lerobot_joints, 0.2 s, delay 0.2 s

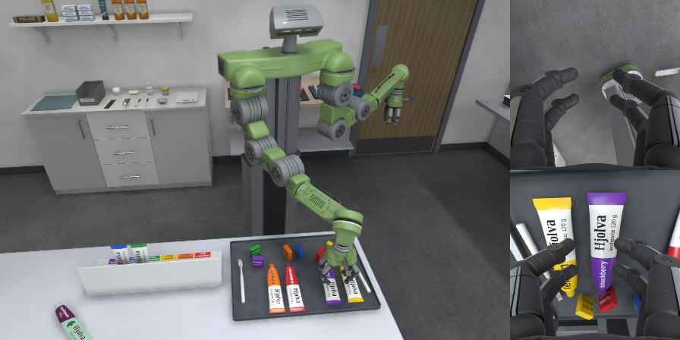R joints -6 33 47 16 45 -123 160, 631 -132 63, -8 3 -100, -36 -93 0, 45, tips 19 -31 146, 18 31 147, -18 30 146, -18 -31 146. L joints 102 1 92 22 68 -157 115, -14 646 188, 0 0 -100, 86 -51 0, 40, tips 18 28 147, 18 -28 147, -18 -28 146, -18 28 147. Torso joints 774. Base. Camera 1248 -694 1005, -76 34 -55, 41 91 -1
{"right_j1.pos": -5.9, "right_j2.pos": 32.9, "right_j3.pos": 46.6, "right_j4.pos": 15.5, "right_j5.pos": 44.7, "right_j6.pos": -122.9, "right_j7.pos": 159.7, "right_grip.pos": 36, "right_thumb_x.pos": 18.7, "right_thumb_y.pos": -30.6, "right_thumb_z.pos": 146.4, "right_index_x.pos": 18.4, "right_index_y.pos": 30.5, "right_index_z.pos": 146.6, "right_middle_x.pos": -18.4, "right_middle_y.pos": 30.4, "right_middle_z.pos": 146.1, "right_ring_x.pos": -18.4, "right_ring_y.pos": -30.7, "right_ring_z.pos": 146.3, "left_j1.pos": 102.2, "left_j2.pos": 1.3, "left_j3.pos": 92.2, "left_j4.pos": 22.5, "left_j5.pos": 67.7, "left_j6.pos": -156.6, "left_j7.pos": 115.0, "left_grip.pos": 32, "left_thumb_x.pos": 18.2, "left_thumb_y.pos": 27.9, "left_thumb_z.pos": 146.5, "left_index_x.pos": 18.4, "left_index_y.pos": -27.8, "left_index_z.pos": 146.7, "left_middle_x.pos": -18.4, "left_middle_y.pos": -28.0, "left_middle_z.pos": 146.4, "left_ring_x.pos": -18.4, "left_ring_y.pos": 28.0, "left_ring_z.pos": 146.5, "t1.pos": 774.2, "forward.pos": 0.0, "left.pos": 0.0, "turn_left.pos": 0.0}

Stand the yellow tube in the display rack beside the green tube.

{"right_j1.pos": -5.7, "right_j2.pos": 32.9, "right_j3.pos": 46.5, "right_j4.pos": 15.6, "right_j5.pos": 44.8, "right_j6.pos": -122.8, "right_j7.pos": 159.5, "right_grip.pos": 36, "right_thumb_x.pos": 18.2, "right_thumb_y.pos": -30.3, "right_thumb_z.pos": 146.4, "right_index_x.pos": 18.4, "right_index_y.pos": 30.9, "right_index_z.pos": 146.6, "right_middle_x.pos": -18.4, "right_middle_y.pos": 30.2, "right_middle_z.pos": 146.1, "right_ring_x.pos": -18.4, "right_ring_y.pos": -30.9, "right_ring_z.pos": 146.3, "left_j1.pos": 102.3, "left_j2.pos": 0.7, "left_j3.pos": 92.9, "left_j4.pos": 22.5, "left_j5.pos": 67.9, "left_j6.pos": -156.8, "left_j7.pos": 115.1, "left_grip.pos": 32, "left_thumb_x.pos": 17.9, "left_thumb_y.pos": 28.2, "left_thumb_z.pos": 146.4, "left_index_x.pos": 18.4, "left_index_y.pos": -27.7, "left_index_z.pos": 146.6, "left_middle_x.pos": -18.4, "left_middle_y.pos": -27.8, "left_middle_z.pos": 146.3, "left_ring_x.pos": -18.4, "left_ring_y.pos": 27.9, "left_ring_z.pos": 146.5, "t1.pos": 774.2, "forward.pos": -18.7, "left.pos": 53.4, "turn_left.pos": 0.1}
